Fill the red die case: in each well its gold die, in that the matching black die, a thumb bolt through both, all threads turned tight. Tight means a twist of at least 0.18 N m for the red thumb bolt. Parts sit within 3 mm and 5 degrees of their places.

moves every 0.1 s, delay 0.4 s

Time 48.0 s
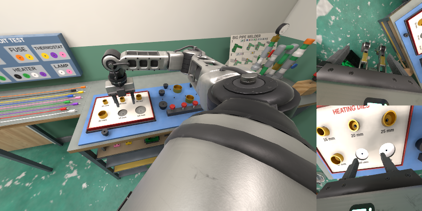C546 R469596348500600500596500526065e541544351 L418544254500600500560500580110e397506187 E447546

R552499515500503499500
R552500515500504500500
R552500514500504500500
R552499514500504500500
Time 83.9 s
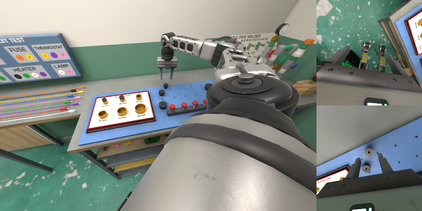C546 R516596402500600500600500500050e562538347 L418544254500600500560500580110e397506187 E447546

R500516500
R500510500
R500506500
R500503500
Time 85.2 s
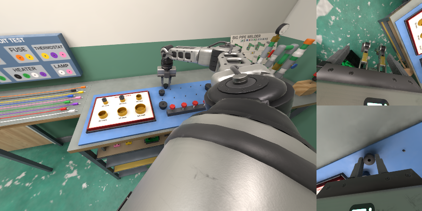C546 R517608402500600500600500500032e561541347 L418544254500600500560500580110e397506187 E447546

R489479492
R479480484
R470485478
R465491474
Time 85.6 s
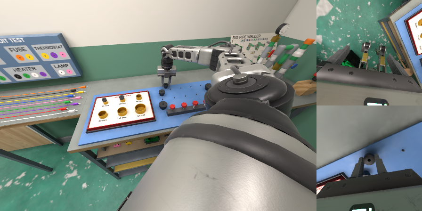C546 R516606402500600500600500500032e562540347 L418544254500600500560500580110e397506187 E447546

R463496472e489499504
R463498472
R463498472
R464499472
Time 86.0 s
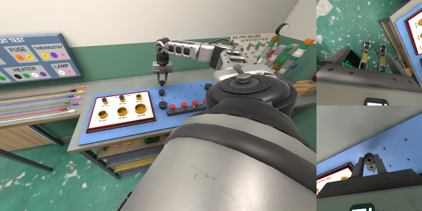C546 R508598396500600501600500500032e561539347 L418544254500600500560500580110e397506187 E447546

R466499475
R470499478
R476499482
R482500486
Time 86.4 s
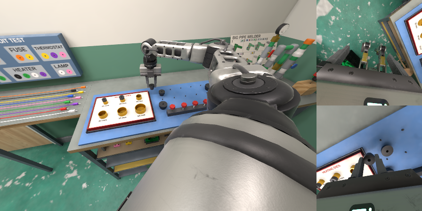C546 R490597382501600500600499500032e553540350 L418544254500600500560500580110e397506187 E447546

R488500491
R492500494
hold
hold
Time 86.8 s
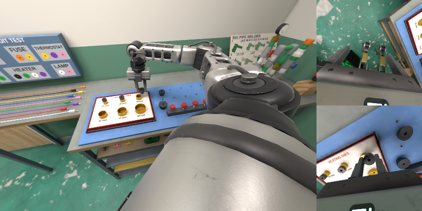C546 R478597374501600500600499500032e547542351 L418544254500600500560500580110e397506187 E447546

hold
hold
hold
R500503500
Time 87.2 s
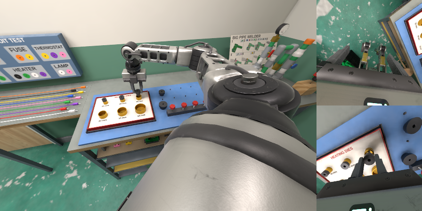C546 R474597371500600500600500500032e544542351 L418544254500600500560500580110e397506187 E447546

R500506500
R500508500
R500508500
R500508500
R500508500
R500508500
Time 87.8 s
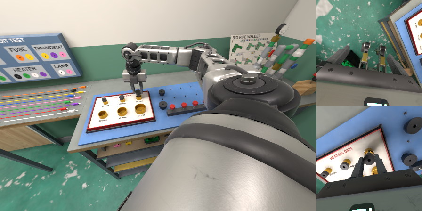C546 R475598371501600500600499500032e544543351 L418544254500600500560500580110e397506187 E447546

R500506500
R500503500
hold
hold
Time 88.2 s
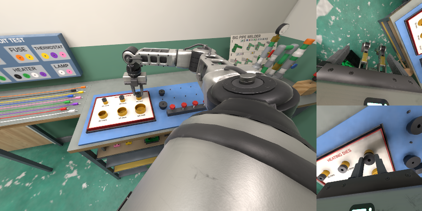C546 R475602371501600500600499500032e544544351 L418544254500600500560500580110e397506187 E447546

R500501500500500500525
hold
hold
hold
R500494500
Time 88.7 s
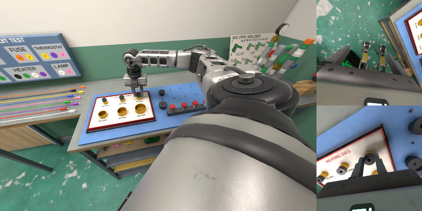C546 R475603371500600500600500500032e544544351 L418544254500600500560500580110e397506187 E447546

R501484501
R510479504
R524480509
R536485514
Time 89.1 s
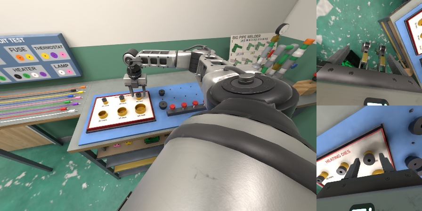C546 R475603371500600500600500500057e544544351 L418544254500600500560500580110e397506187 E447546

R544493517
R546499517
R542501517
R535501514
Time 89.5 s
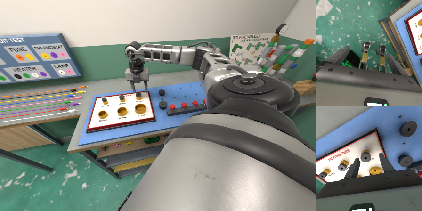C546 R480596373500600500600500500057e548542351 L418544254500600500560500580110e397506187 E447546

R528501511
R521501508
R514501505
R507501503
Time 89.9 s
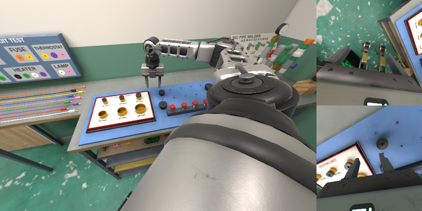C546 R501594381500600500600500500057e565537346 L418544254500600500560500580110e397506187 E447546

hold
R500500500
hold
hold
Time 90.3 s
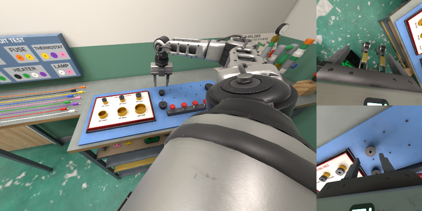C546 R508595384500600500600500500057e568535344 L418544254500600500560500580110e397506187 E447546

hold
R500508500
R501516499
R501521499
R500521500
R500519500
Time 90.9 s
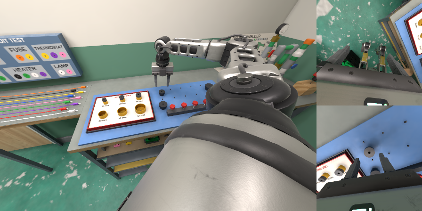C546 R509595384500600500600500500057e569536344 L418544254500600500560500580110e397506187 E447546

R500516500
R500511500
R500506500
hold
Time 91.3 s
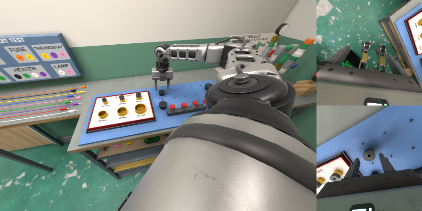C546 R509604384500600500600500500057e568537344 L418544254500600500560500580110e397506187 E447546

hold
R500500500
hold
R500500500499500500460
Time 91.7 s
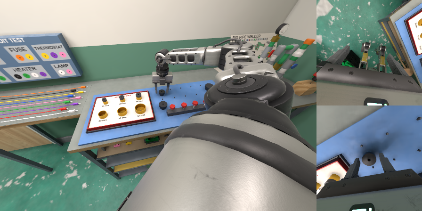C546 R509608384500600500600500500057e568538344 L418544254500600500560500580110e397506187 E447546

R500500500499500500460
R500500500500500500460
R500500500501500500490
R500498500500500500490
R500490500500499500490
R498480499500498500500
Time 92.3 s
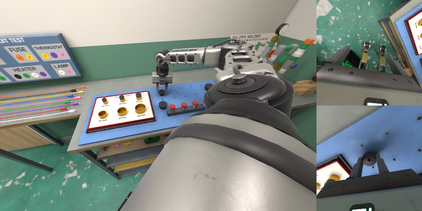C546 R509608384500600500600500500038e567538344 L418544254500600500560500580110e397506187 E447546

R490472494500497500500
R480470488500496500500
R469477481500495500500
R461486476500494500500
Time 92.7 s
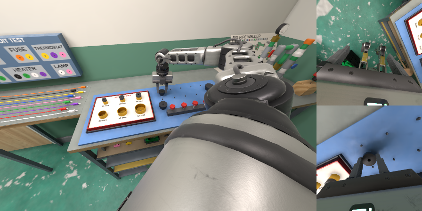C546 R509605384500600500600500501038e568537344 L418544254500600500560500580110e397506187 E447546

R457494474500494500500e471505511
R456498473500495500500e469506510
R456499473500495501500e466507509
R456500473499495501500e465508507
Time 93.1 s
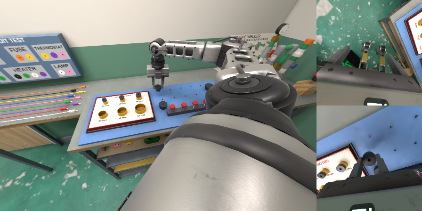C546 R499594377500600500600500508038e562538347 L418544254500600500560500580110e397506187 E447546

R456500474500495500500e461506506
R456500474500495500500
R456499473500495500500
R456499473500495501500
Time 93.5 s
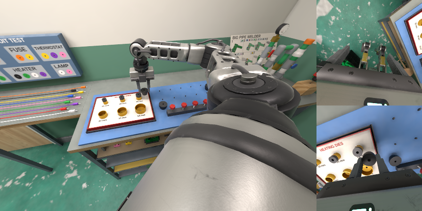C546 R479593366500600500599500516038e548541351 L418544254500600500560500580110e397506187 E447546

R456500473500495501500
R457500474500495500500
R461501476500494500500
R465502478500494500500
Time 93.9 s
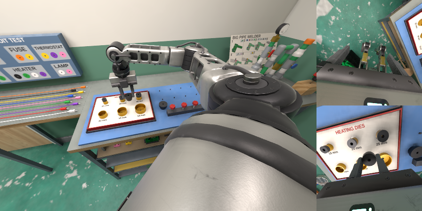C546 R462593356500600500597500523038e534543352 L418544254500600500560500580110e397506187 E447546

R472504483500495501500
R479505487500495501500
R487506492500496500500
R493506496500497500500
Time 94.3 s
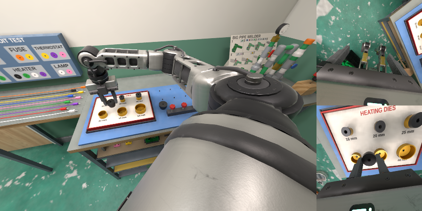C546 R443593344501600500595500531038e515545349 L418544254500600500560500580110e397506187 E447546

hold
R500501500
hold
hold
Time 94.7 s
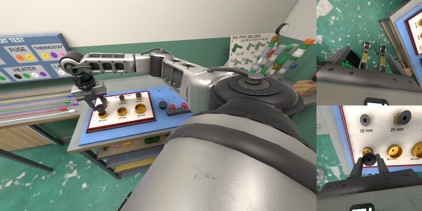C546 R434596338500600500593500537038e505545346 L418544254500600500560500580110e397506187 E447546

hold
R500503499
R500506499
R500508499500499500500
R500508500
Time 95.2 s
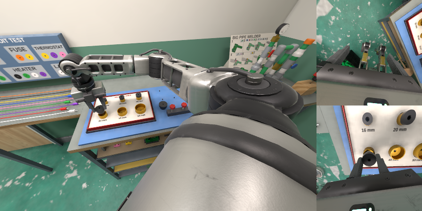C546 R433597338500600500592500539038e505546345 L418544254500600500560500580110e397506187 E447546

R500508500
R500508500
R500507500
R500506500
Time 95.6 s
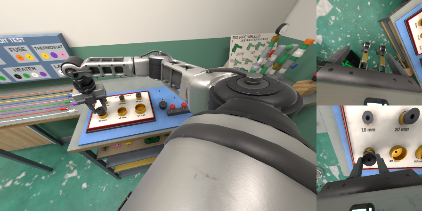C546 R433600338500600500592500539038e505547345 L418544254500600500560500580110e397506187 E447546

hold
hold
hold
R500500500500500500527
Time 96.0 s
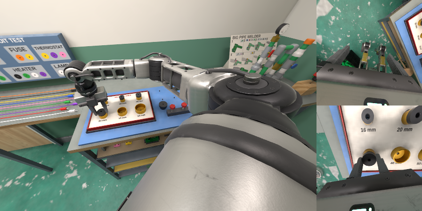C546 R433603338500600500592500539038e505549345 L418544254500600500560500580110e397506187 E447546

hold
hold
hold
R500495500
R501486500
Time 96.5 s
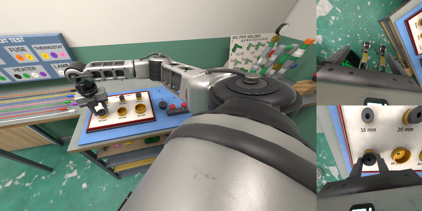C546 R433603338500600500592500539055e505549345 L418544254500600500560500580110e397506187 E447546

R510480503
R523480506
R536485509
R544491511
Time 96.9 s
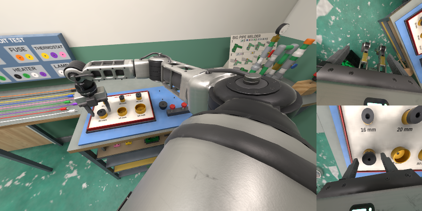C546 R433600338500600500592500539065e505548345 L418544254500600500560500580110e397506187 E447546

R548497511
R549500512
R549501512
R548501512
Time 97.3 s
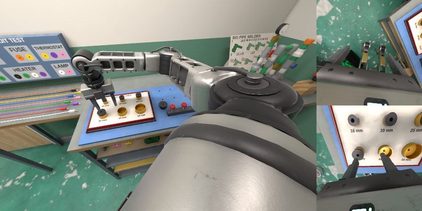C546 R447594341500600500592500539065e519545350 L418544254500600500560500580110e397506187 E447546

R548501511
R548501511
R549501512
R549501513
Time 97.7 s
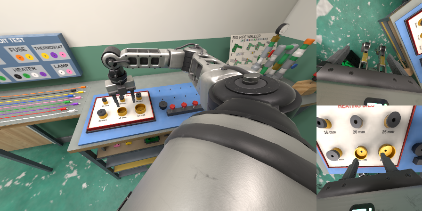C546 R466594346500600500592500539065e536544352 L418544254500600500560500580110e397506187 E447546

R546501511
R542501510
R535500509
R528500507
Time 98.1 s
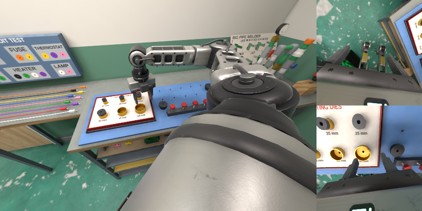C546 R491594352500600500592500539065e563538347 L418544254500600500560500580110e397506187 E447546

R520501505
R513501503
R507500502
hold
